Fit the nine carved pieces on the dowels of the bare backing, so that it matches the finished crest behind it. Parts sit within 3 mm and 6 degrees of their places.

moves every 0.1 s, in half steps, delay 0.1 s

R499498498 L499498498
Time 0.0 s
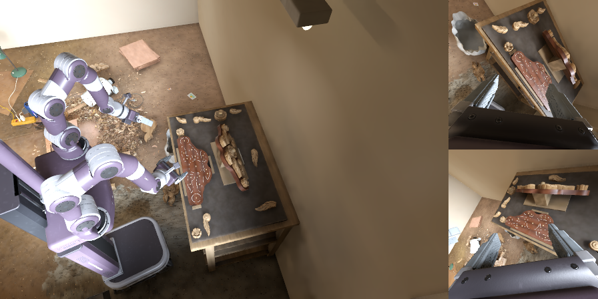C557 R452787414531563572573533440094e413686360 L402798484557580519574460446094e361684460

B503500498
B512501494
B525502488
B538503482
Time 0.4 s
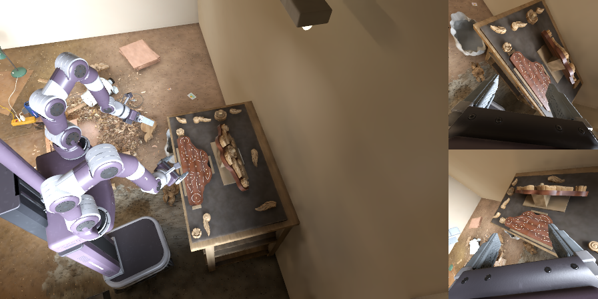C557 R455786414532562571572533439094e417686361 L407797485558579519573460445094e366684462

B547503476
B554503473
B558503471
R496498495 B561503470
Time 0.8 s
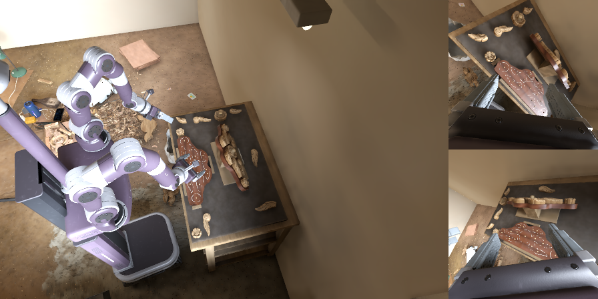C557 R476787417537563569568533434094e430687365 L432798491559580514569460440094e385684469

B559503470
B555503472
B548503476
B538502481
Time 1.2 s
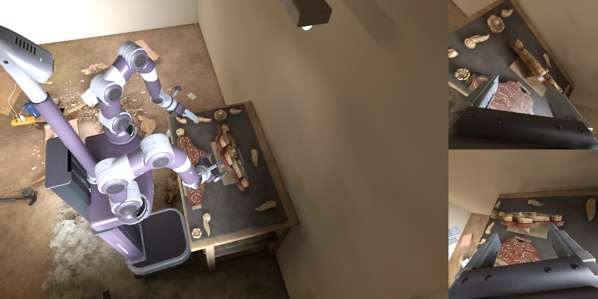C557 R503787417543563565561533428094e454686370 L467798494560580509563460434094e421684478

B527502486
B515501492
hold
hold
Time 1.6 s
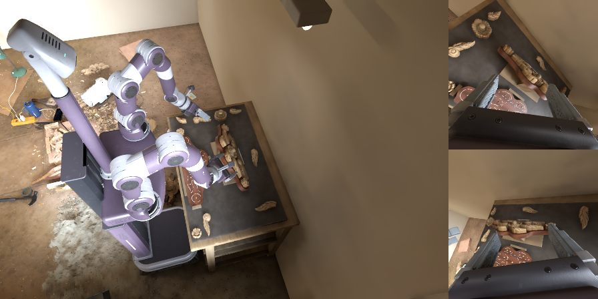C557 R510787416544563564559533426094e461686370 L476798495560580507562460432094e430684479

hold
hold
hold
hold
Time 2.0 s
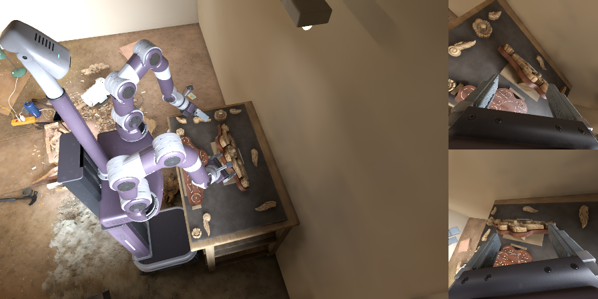C557 R509787416545563564559533426094e461686371 L475798494560580507561460432094e430684479

hold
hold
hold
R496500498 L496500498
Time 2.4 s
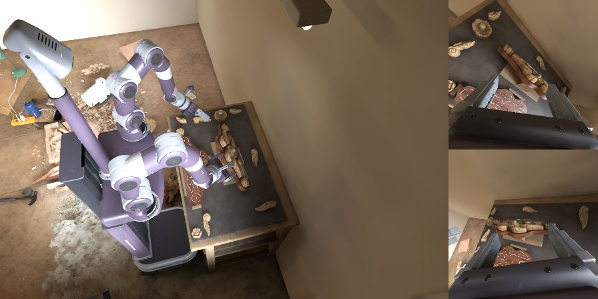C557 R510787416545563564559533426094e461686371 L475798494560580507562460432094e430684479

R499510498e500512500 L499510498e500512500
R500522500e500524500 L502522499e500522500
R499534498e500534500 L500532500e499534498
R499542498e503542500 L499540498e501542502
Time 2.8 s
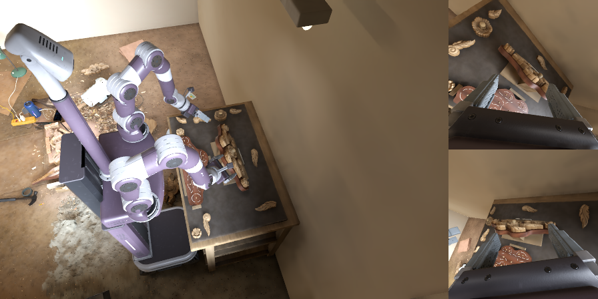C557 R510792416544563564559533426094e461691371 L476802494560580507562460432094e430689480

R499552498e506550501 L498552497e505552504
R499548498e503550500 L499550498e502550503
R498548497e500548500 L497548500e501548502
R498546497e500546500 L496544498e501546502
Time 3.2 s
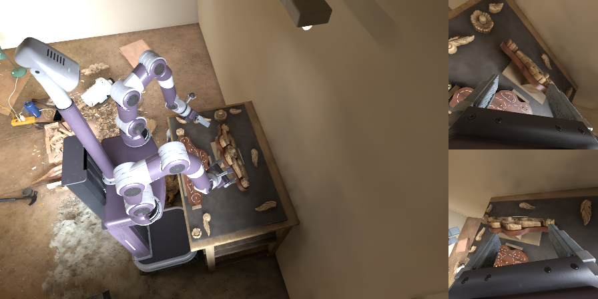C557 R510803416545563564559533426094e462701371 L476813495560580507561460432094e431699480

R497546500e501546502 L496544498e500546500
R497542500e500544500 L499542498e499544498
R499540498e500542500 L499542498e499544498
R499540498e499542498 L499542498e500544500
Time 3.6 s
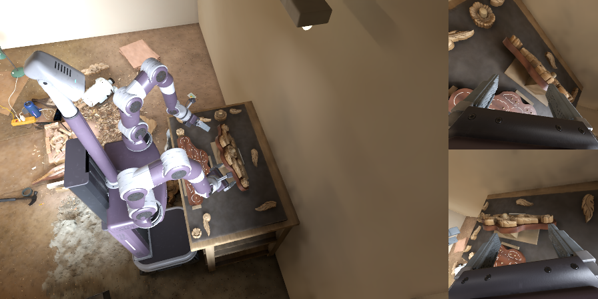C557 R510811416545563564559533426094e462709371 L476822494560580507561460432094e431707480

R498542497e499544498 L497542500e500544500
R496540498e497542500 L496540498e499542498
R497542500e500544500 L498540497e500542500
R499542498e501544502 L499540498e500542500
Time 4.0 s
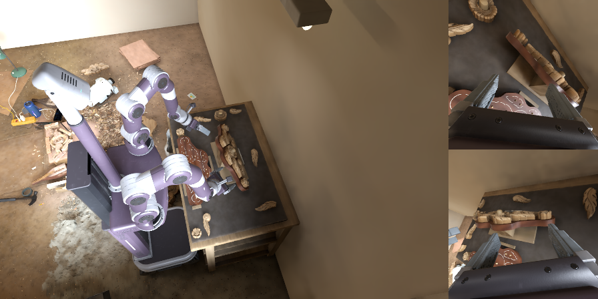C557 R510820416545563564559533426094e462718371 L475831494560580507562460432094e431716480

R499542498e500544500 L499542498e500544500
R499542498e500542500 L499542498e500544500
R499538498e497540500 L499540498e499542498
R499530498e493534497 L497530500e495534496
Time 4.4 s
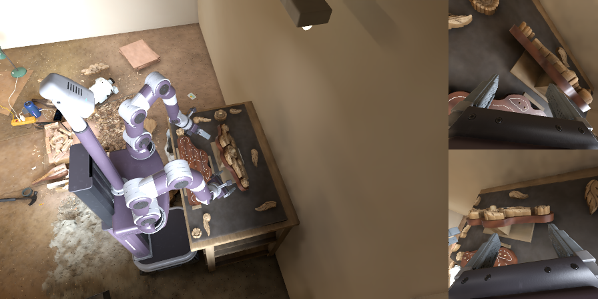C557 R510831416544563564559533426094e462730371 L476841494560580507562460432094e431727480

R497520500e493524497 L497520500e494522495
R497508500e493512497
Re497502500
hold
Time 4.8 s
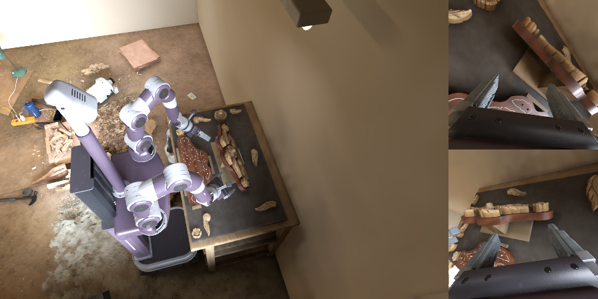C557 R510833416545563564559533426094e460733371 L476844494560580507562460432094e430730479

hold
hold
R507490483500502500500 L493502515503504498472
R519478464500506497500 L486506535508508497500
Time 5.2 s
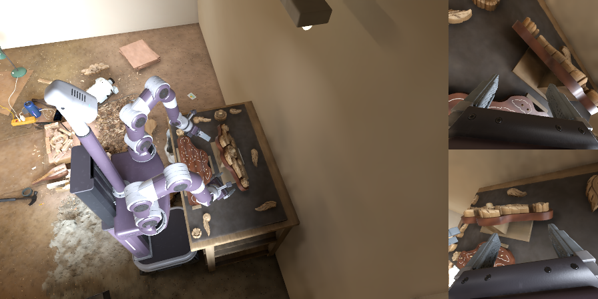C557 R511833415545563564559533426094e461732370 L475844496561579507561460431088e430731480

R536464447501512494500 L479510557514514495500
R550454432500516493500 L475514575520520493500
R558446419499522491500 L471516587527526490500
R562444411497526490500 L470516588532530489500
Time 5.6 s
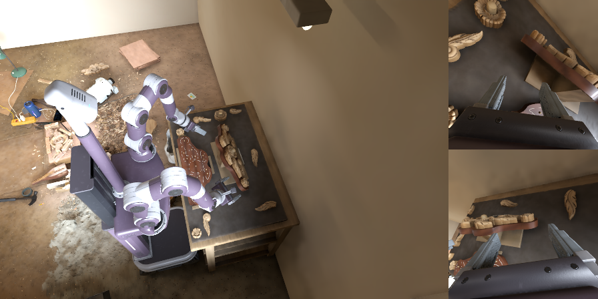C557 R520824401554560558552530420094e458727363 L471847510566575509548467418066e425737492

R563442406497530490500 L470514588535532490500
R561442400496532488500 L470514588535532490500
R553440395496532488500 L471514590533532488500
R545440391496534488500e476474478 L471514590532530489500e475530530
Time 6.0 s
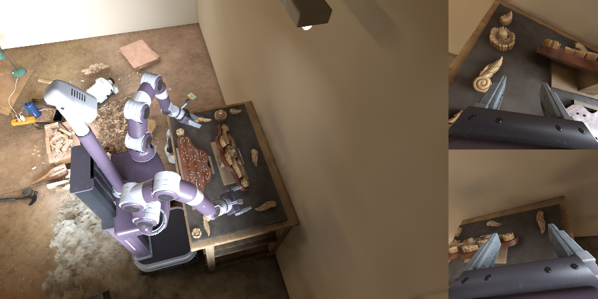C557 R533812381570556544536525410094e453722356 L465850529574567509524486404066e416746504

R533440388495536486500e473474483 L473514579526524491500
R523442385493536487500 L477512564518518494500
R511442381493536487500 L484508543512510496500
R501442381492536489500 L491502526506504498500
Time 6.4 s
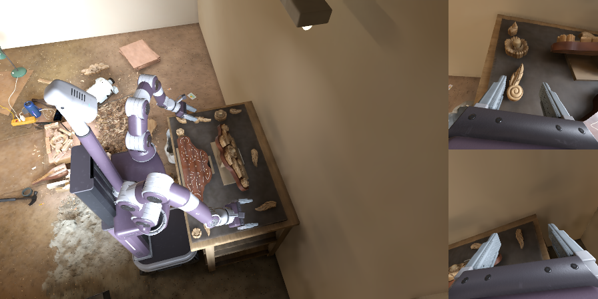C557 R538799357583551523514520403094e446718353 L460853543578562507509499400066e410755511

R490442379492536489500 L497498512
R482442380492536489500
R476442384491534491500 L499498498
R473442387491530491500
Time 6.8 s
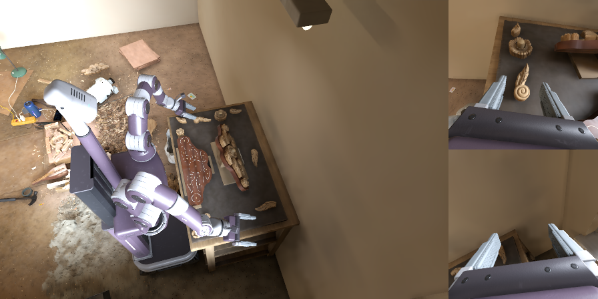C557 R535787333589545499492514401094e436715353 L460853545578562507509500400066e410756512

R473446394493526493500e478496504 Le503494510
R476454409495522496500
R484462430496516498500
R488474449498510497500
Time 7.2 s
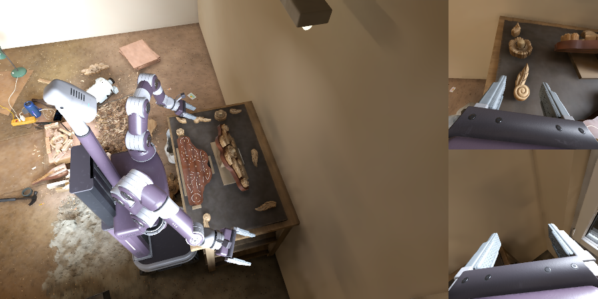C557 R530778315590541484477511403094e431713353 L460854545578562507509500400066e410755513

R495486472
hold
R499498496
hold
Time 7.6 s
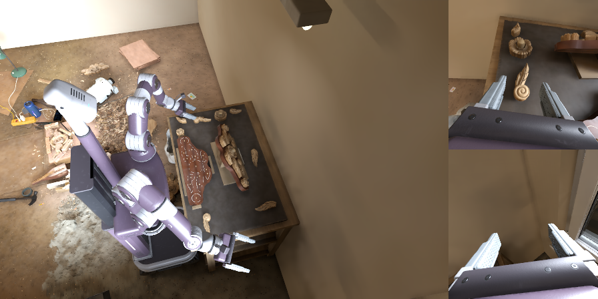C557 R529776311590540482476511404094e431712353 L460853545578562507509500400066e410755513

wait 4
R500500497 L500496497
hold
hold
hold
L506512498
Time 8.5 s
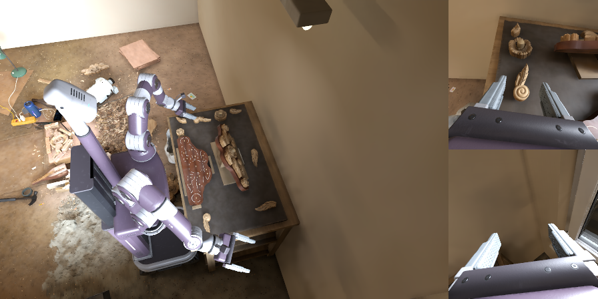C557 R529776311590540482476511404094e431712353 L460853545578562507509500400066e410755513

L515528497500502500500
L519542496
L520550498502502499500
L512546496
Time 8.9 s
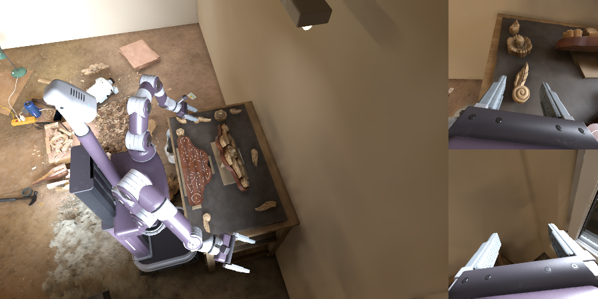C557 R529776311590540482476511404094e431712353 L462858545578562506508500400066e412759515

L503536498
L499522498
L499510498
L499502498
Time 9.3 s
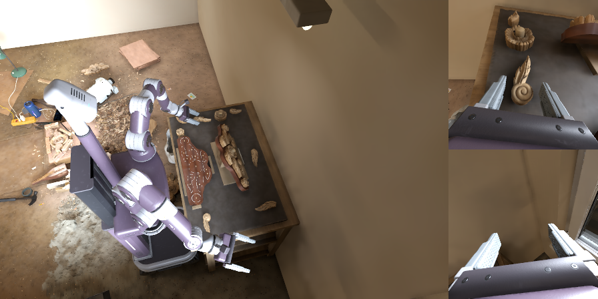C557 R529776311590540482476511404094e431712353 L464867545579561506507500400066e413767517

hold
hold
L499498498500500500460
L499498498500500500460
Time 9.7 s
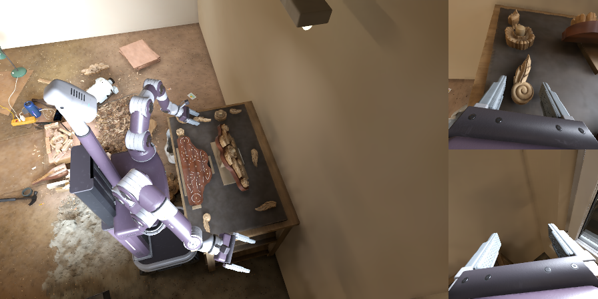C557 R529776311590540482476511404094e431712353 L464867545579561506507500400063e413768517

L499498498500500500460
L500498497500500500461
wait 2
L500498500
hold
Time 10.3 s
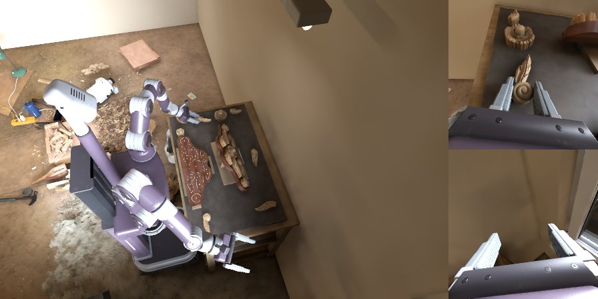C557 R529776311590540482476511404094e431712353 L464867544579561506507500400039e413768517

hold
L499484498
L499470498498498501500
L498450494494494505500
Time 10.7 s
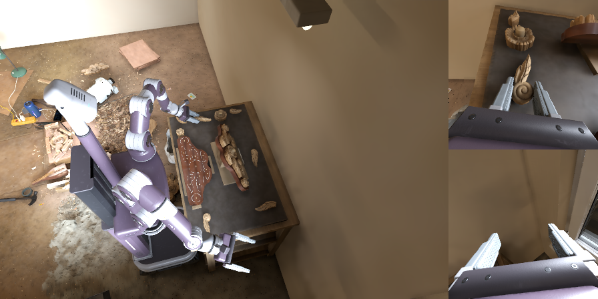C557 R529776311590540482476511404094e431712353 L464865545578562506508500400039e413765516

L498438484486488508500
L495442462477478512500
L492456441469468515500
L491470433467464519500
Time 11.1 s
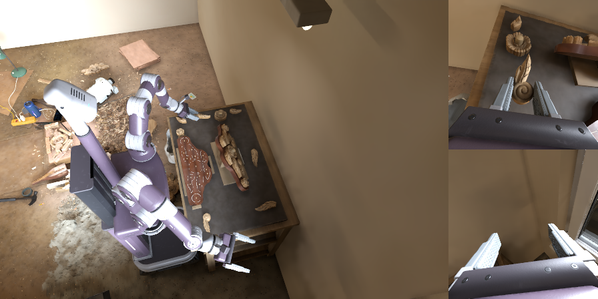C557 R529776311590540482476510404094e431712353 L463855540573568508521489403039e414753511

L489474434466462522500
L490478438469462522500
L490480441472460523500
R499498498 L489482444475458523500
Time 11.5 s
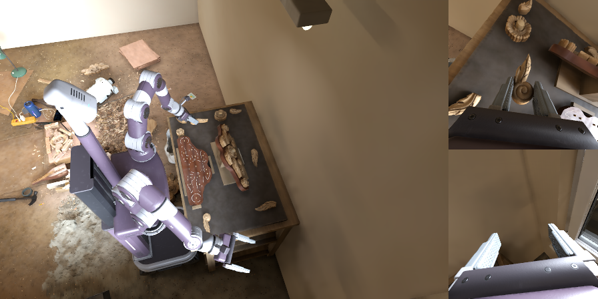C557 R529776311590540482476511404094e431712353 L461849525558581510553473420039e419737498

L488484445477456526500
L489488447483456527500
L489490447487454527500
L487492448493454527500
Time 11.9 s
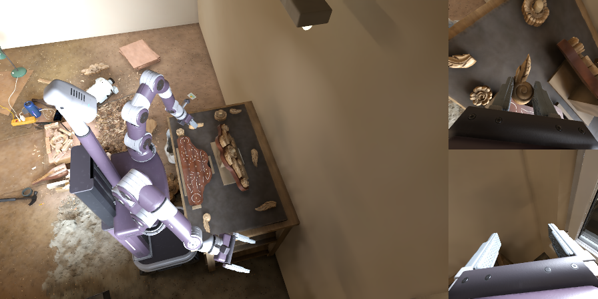C557 R529776311590540482476511404094e431712353 L459847514537592515580476445039e425728486

L487494448497454527500
L487498448501454526500
L485500444506454525500
R497500500500500500500e500498500 L485504444512454523500e487532423
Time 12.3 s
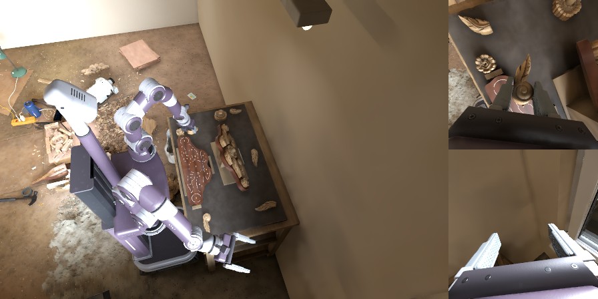C557 R529776311590540482476511404094e431712353 L456846503512596524597494475039e424729468

Re500496500 L486506446518454522500e507530445
Re502496499 L488510449524456520500e527526459
L489512451529460516500e544524466
L488514449535462514500e559528462
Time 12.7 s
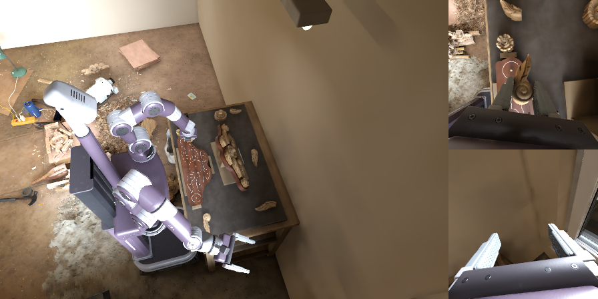C557 R529776311590540482475511404094e431712352 L453848492488591541599510508039e428735458

R500498500 L488514445539466509500e571534454
L490514441541470505500e572540443
L490512438544472503500e571546431
L491512443539478499500e561546431
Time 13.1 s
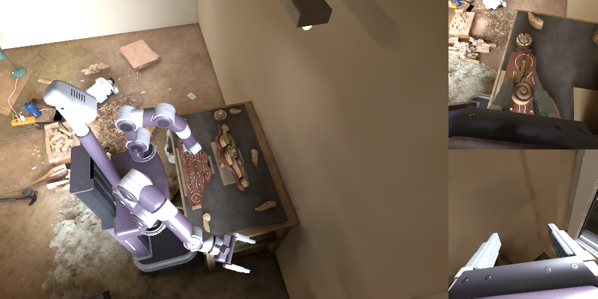C557 R529776311590540482475511404094e431711352 L451850480472573562594508533039e443744446

Re498504501 L491510450530484498500e569534431
Re498506501 L492508461522490499500e567520442
Re498506501 L492506476513494498500e548514458
L496502491e522506479
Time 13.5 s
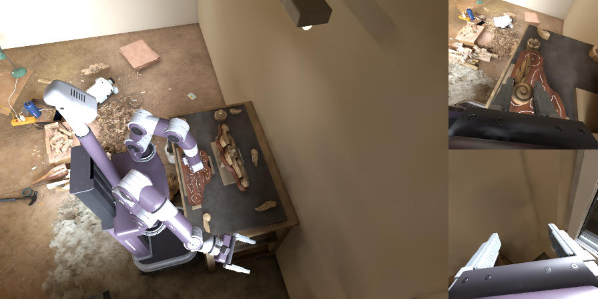C557 R529776311590540482476511404094e431712353 L450852472467561572591500541039e455749433

hold
L498500501498500501500
hold
hold
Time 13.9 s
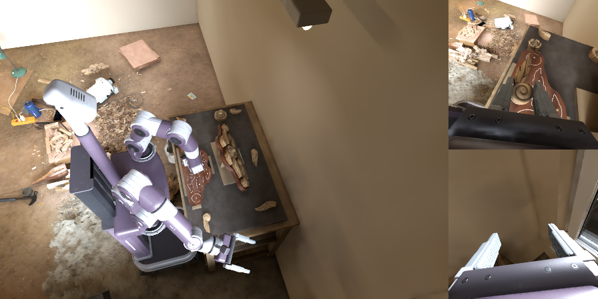C557 R529776311590540482476511404094e431712353 L450852471467561572591500541039e456749433

hold
hold
L497500502
hold
L497500502
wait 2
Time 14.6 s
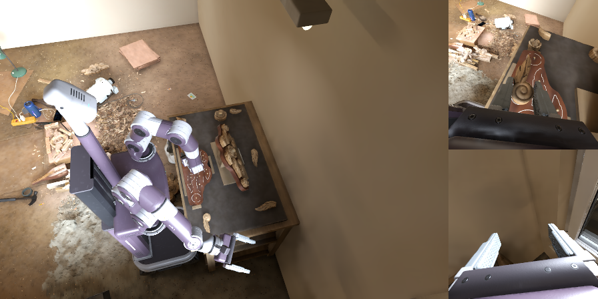C557 R529776311590540482476511404094e431712353 L449852472467561572591500542039e456749433

hold
L497508502
L497520502
Re500502500 L498526504e521522495
L497524502e520522493
L497518502e512516496
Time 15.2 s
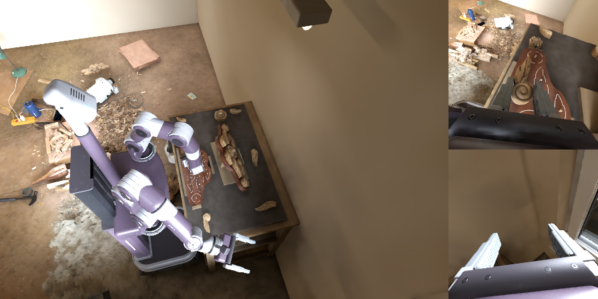C557 R529776311590540482476511404094e431712353 L449856472467561572591500542039e459753432

L497510502e503510498
L498504501500500500500e502504499
Le499502498
hold
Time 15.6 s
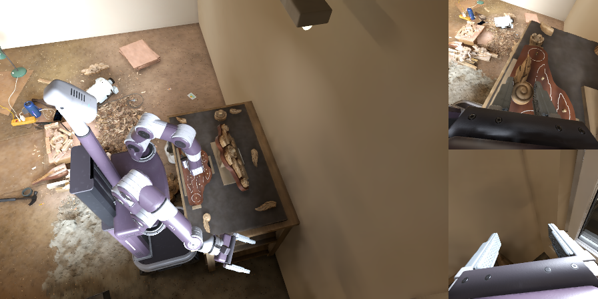C557 R529776311590540482476511404094e431713353 L449858472467561572591500541039e460755432

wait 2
L497500502
L497502502
L498504504
L498504504
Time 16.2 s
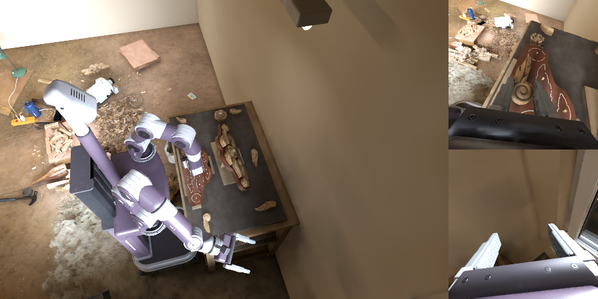C557 R529776311590540482476511404094e430713353 L449859472467561572591500542039e460755432

L496504505
L498504504
L498506501
L497508500
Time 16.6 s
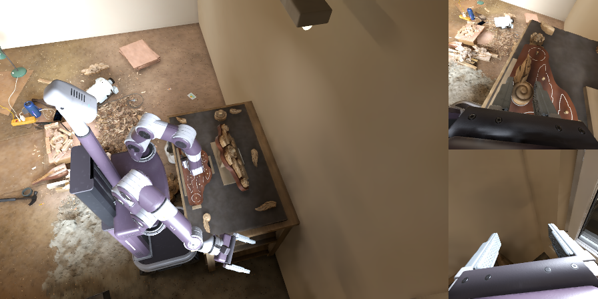C557 R529776311590540482476511404094e430713353 L449860473467561572591500542039e460756433

L497510500
L500510500
L498510501
hold
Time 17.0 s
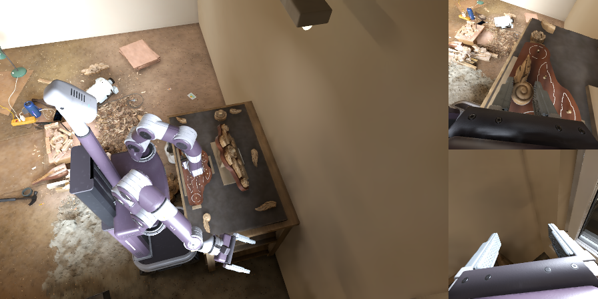C557 R529776311590540482476511404094e430713353 L449862473467561572591501542039e461758432

L498500501500500500500
L498500501497500500500
hold
hold
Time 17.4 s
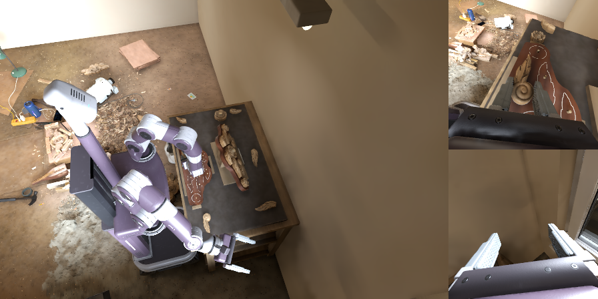C557 R529776311590540482476511404094e430713353 L449862473467561572591501542039e461758432

hold
hold
L498500501500500500510
L498500501500500500509
hold
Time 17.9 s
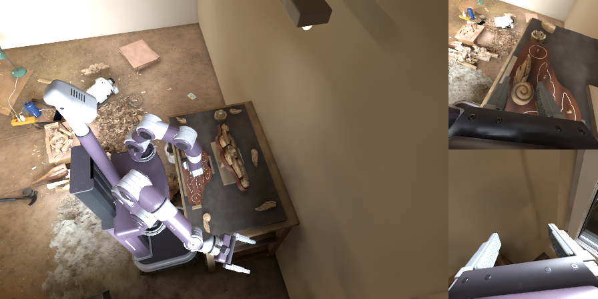C557 R529776311590540482476511404094e430713353 L449862473467561572591501542048e461759432

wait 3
L498486501
L500468500
L505446496497504500500
L515430489494510499500
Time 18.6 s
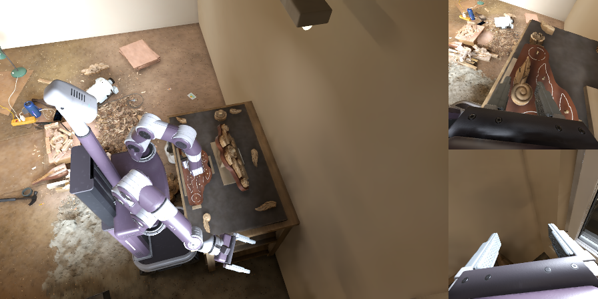C557 R529776311590540482476511404094e430713353 L449858473467561572591501541048e459752433

L544428468490518500500
Re499500498 L576434448487524499516e479434478
Re499500498 L592438436487530499500e493438470
Re501500502 L597440433487536499500e495442472
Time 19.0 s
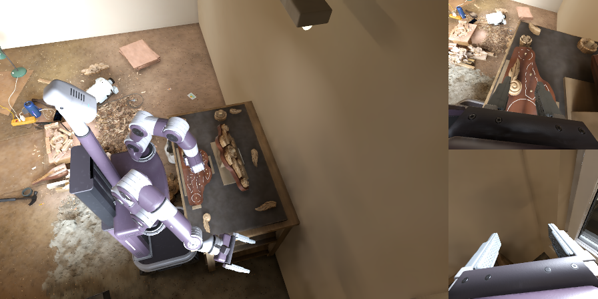C557 R529776311590540482476511404094e430713353 L460843465478567571596502528064e453737429

Re501500502 L599440432486540498500e488446477
L597442433486544498500e481456484
Re502500499 L599446432486548498500e479466485
L602452429488550497500
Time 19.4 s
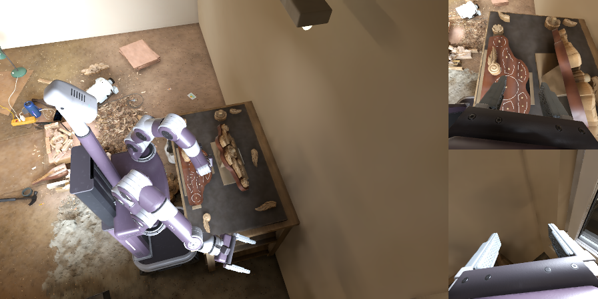C557 R529776311590540482476511404094e431712353 L481831450499574567600503498064e450727425

L605462427492554496500
L606472424495558494500
L607488423497558492500
L607504423499558491500
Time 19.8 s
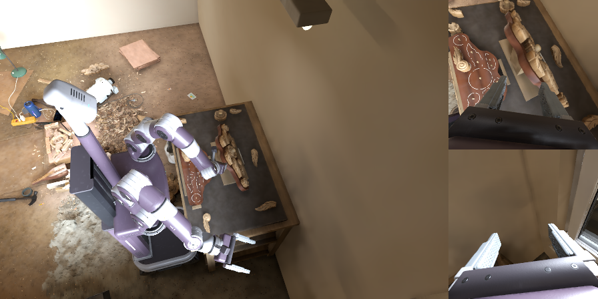C557 R529776311590540482476511404094e430713353 L503824435526577558592499460064e449728422

L607518423502558489500
L606530421505556489500
L604540422506554488500
L601544425508550487500
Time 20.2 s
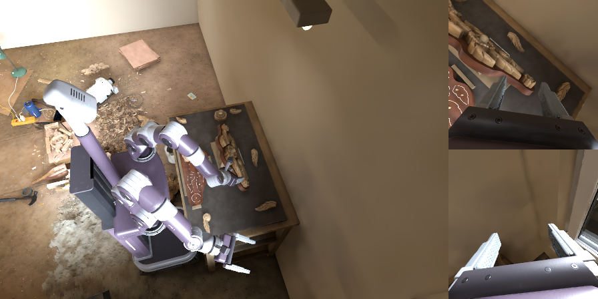C557 R529776311590540482476511404094e430713353 L526828419551574544569496428064e456738416

L600548423508546487500
L599550422509542486500
L592552426509536486500
L584556435508532487500
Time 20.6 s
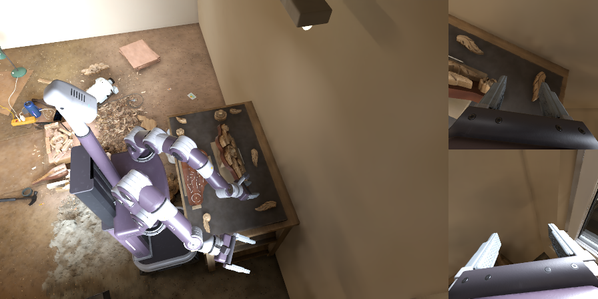C557 R529776311590540482475511404094e430713353 L545837405566568532546497411064e463751412

L553566457506524491500
L523570481503514493500
L504558495
L500538500
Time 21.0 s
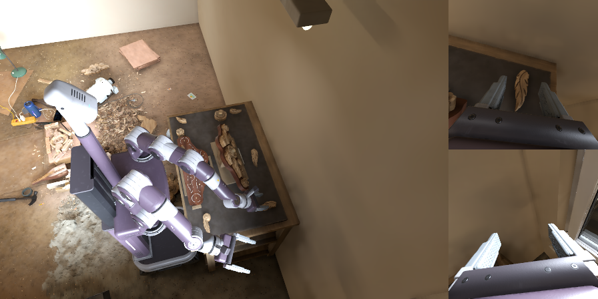C557 R529776311590540482476511404094e430713353 L557852395575562524531500405064e468773408

L498518501
hold
hold
hold
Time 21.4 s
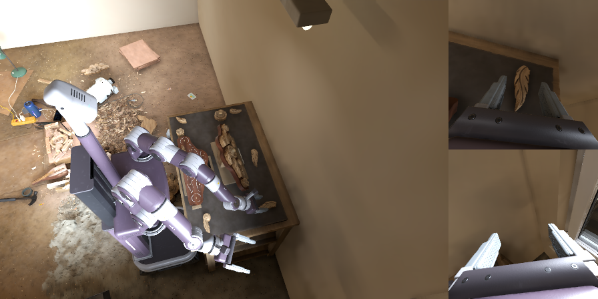C557 R529776311590540482476511404094e430713353 L557856395575562524530499405064e469775408

L509506506
L523516511502500499500
L532530514
L534538513
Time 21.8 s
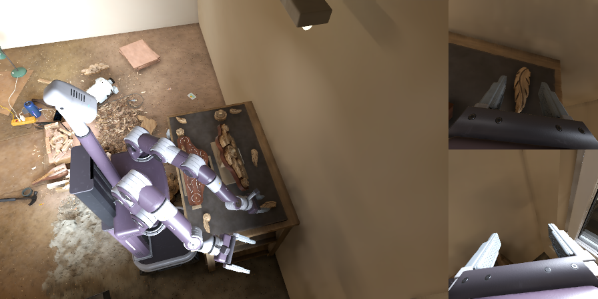C557 R529776311590540482476511404094e430713353 L561858397575561524531500405064e470778409

L523540511500500500500
L508534504
L500520500
L497508500
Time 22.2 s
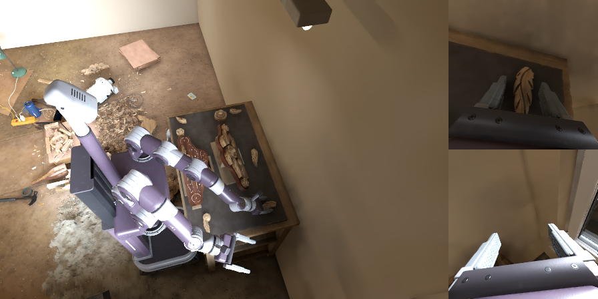C557 R529776311590540482476511404094e430713353 L565867398575562524531500405064e471792411

L498502501
hold
hold
L497496502500500500460
